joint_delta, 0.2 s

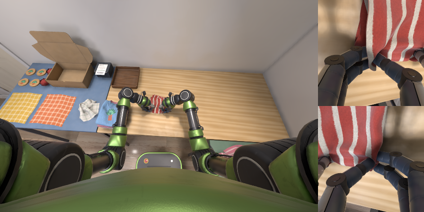R joints -9 0 99 55 -85 105, 467 -33 32, 0 28 -96, -7 -96 -28, 0, tips 0 -2 145, 12 16 143, -12 10 148. L joints -3 2 97 56 -94 96, 473 68 31, 0 -27 -96, -7 -96 27, 0, tips 0 8 144, 12 -3 145, -12 -2 145. Torso joints 643. Base. Head 0 63. Camera 96 0 829, 45 0 -89, 0 -100 0

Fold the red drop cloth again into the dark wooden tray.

R498471533496493495500t500528480i500491497m500470485 L494465540499510516501t500473483i500519489m500520488 B500500500
